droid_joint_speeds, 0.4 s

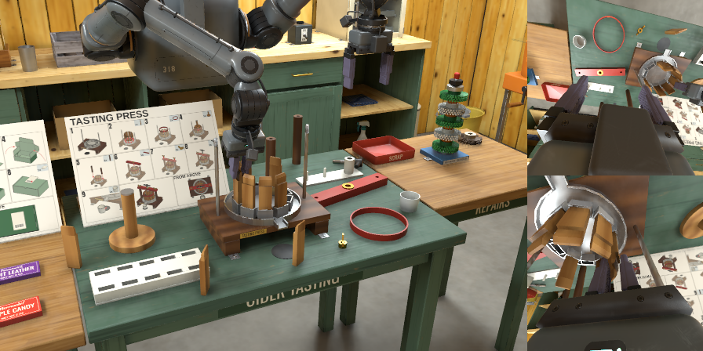R joints 116 -3 -131 84 -51 50 -3, 448 3 956, -34 0 -94, 0 -100 0, 21. L joints 145 32 -140 89 -78 44 131, 517 315 1175, 0 0 -100, 0 -100 0, 94. Torso joints 549. Base. Camera 1594 -433 1518, -83 36 -42, 40 92 1

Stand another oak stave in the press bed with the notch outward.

[0.12, 0.03, -0.10, -0.23, -0.17, 0.12, -0.08, 0.68, 0.00, 0.00, 0.00, 0.00, 0.00, 0.00, 0.00, 0.00, -0.001, 0.000, 0.000, 0.000]
